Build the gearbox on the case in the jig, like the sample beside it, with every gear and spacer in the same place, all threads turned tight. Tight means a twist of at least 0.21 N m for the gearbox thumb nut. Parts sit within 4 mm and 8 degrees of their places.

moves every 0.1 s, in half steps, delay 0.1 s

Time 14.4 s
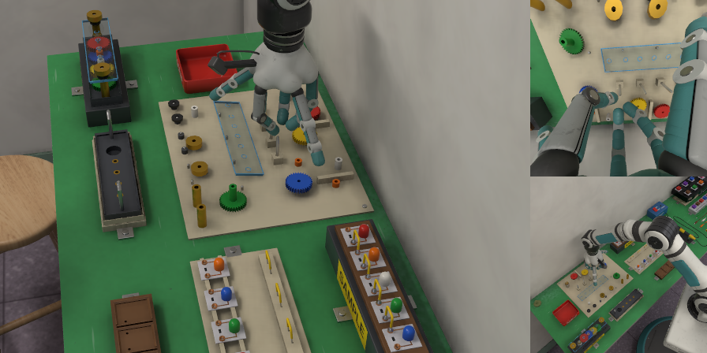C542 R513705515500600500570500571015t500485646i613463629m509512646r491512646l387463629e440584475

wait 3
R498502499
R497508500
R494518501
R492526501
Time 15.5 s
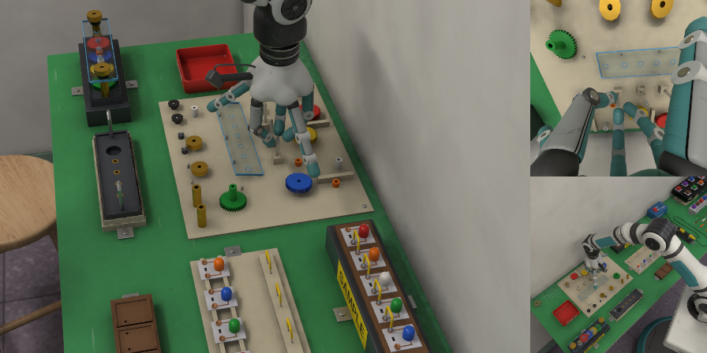C542 R512712515500600500570500571015t500484647i613463629m509512646r491512646l387463629e442587476

R500504497
hold
hold
Rt500502500m499499500r501499500
Rt500506500m497496500r503496500
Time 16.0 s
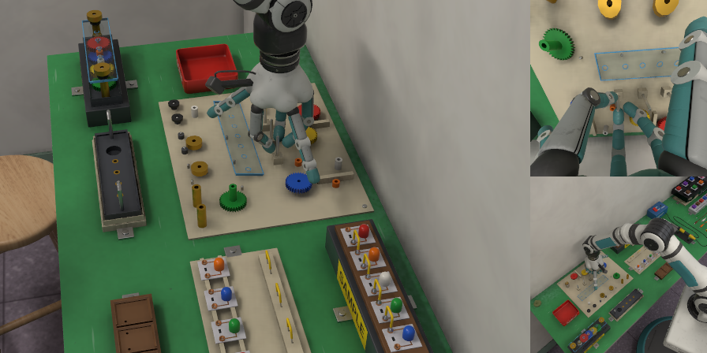C542 R512714515500600500570500571015t500484647i613463629m509512646r491512646l387463629e442587477

hold
Rt500506500m497496500r503496500
Rt500506500m497496500r503496500
Rt500506500m496496500r504496500
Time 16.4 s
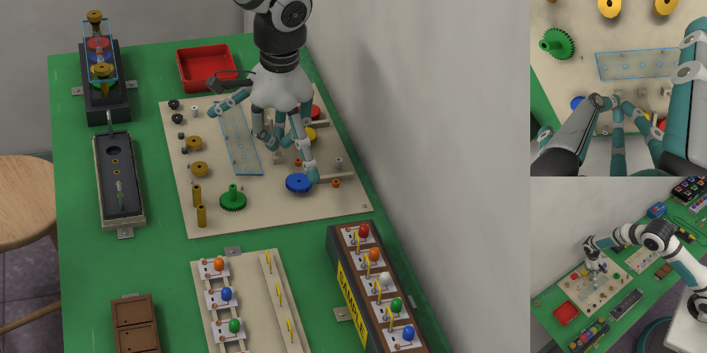C542 R512714515500600500570500571005t500491647i613463629m507509647r493509647l387463629e442587477

Rt500502499m496495501r502499499
Rt500502498i499500501m499499498r502498498l501500501
R498498499m499499497r501498498
R498492499i498501501l502501501
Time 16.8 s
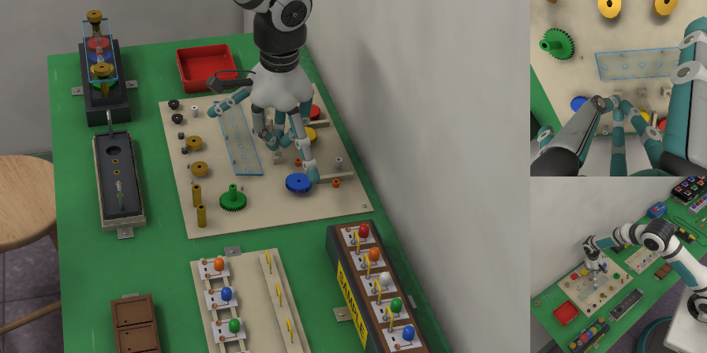C542 R512714515500600500570500571003t500492648i612463630m506507648r494508647l388463630e442587477

R498482499i499501501l501501501
R498470499i499501501l501501501
R494460495i498500501l502501501
R474458487
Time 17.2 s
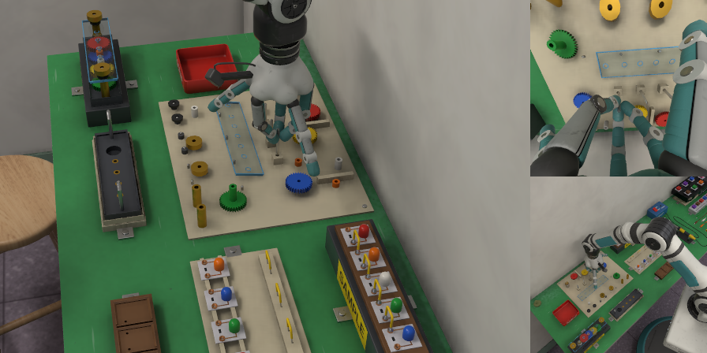C542 R512710515500600500570500571003t500492647i611464631m506508647r494508647l389464631e441586476

R455462479
R434468470
R419476463
R409482460l499499500
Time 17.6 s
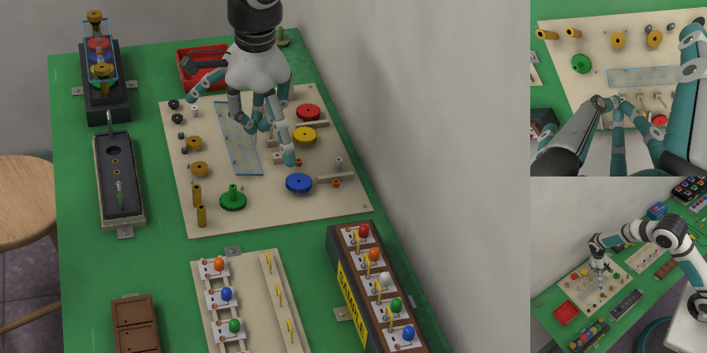C542 R501702510500600500570500571003t500492647i608464632m506508647r494508647l392465632e433577472

R406486457
R404490456
R404494456
R404498456499502502500
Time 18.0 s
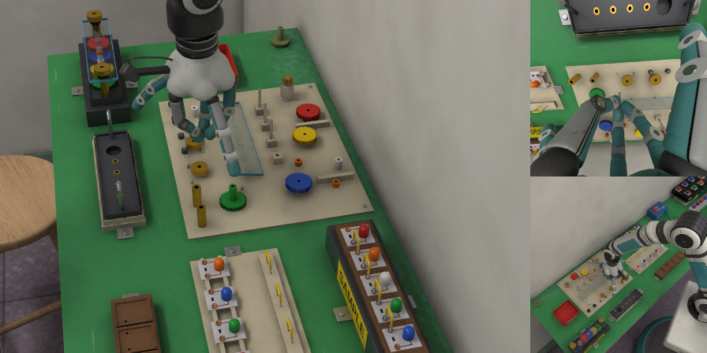C542 R481700501501600500570499571003t500492647i609464632m506508647r494508647l390464632e420566466

R404502456
R409508460
R419512463
R433514469
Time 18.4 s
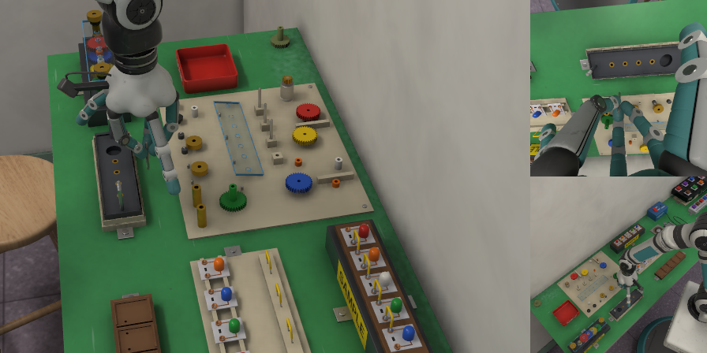C542 R461701493500600500571500570003t500492647i609464632m506508647r494508647l390464632e407560459

R448516476
R467520484
R482520491
R491514495
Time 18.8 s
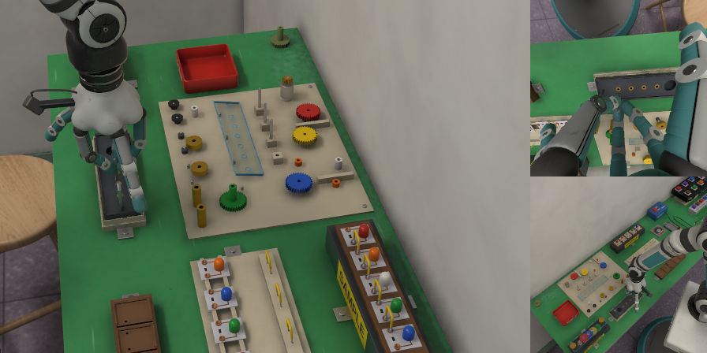C542 R451705488500600500571500570003t500492647i609464632m506508647r494508647l390464632e403558457

R497508497
hold
R501500498
hold
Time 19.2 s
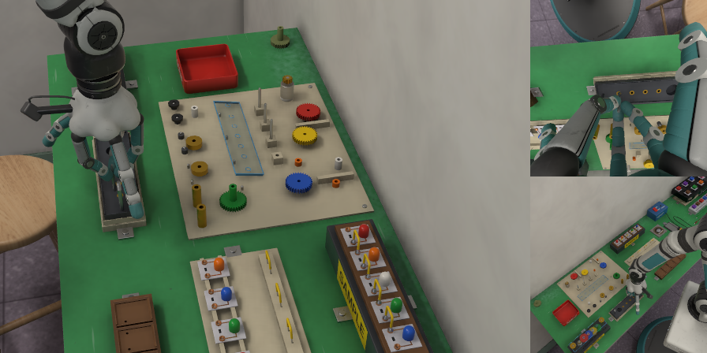C542 R450707488500600500571500570003t500492647i609464632m506508647r494508647l390464632e404558458

hold
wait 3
R504504495
R507508495
R507508498
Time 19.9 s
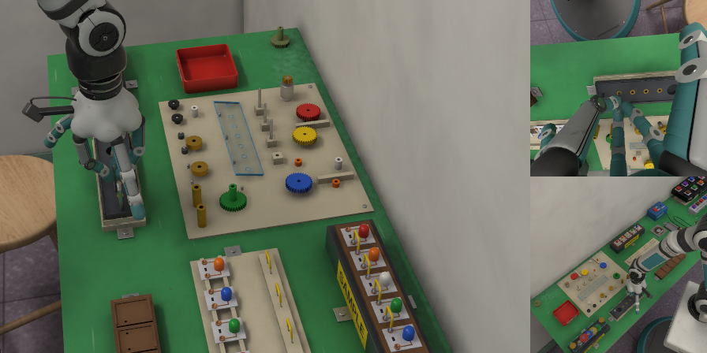C542 R451708488500600500571500570003t500492647i609464632m506508647r494508647l390464632e405559459

R506506499
R504506498
R504508498
R500510500501500498500
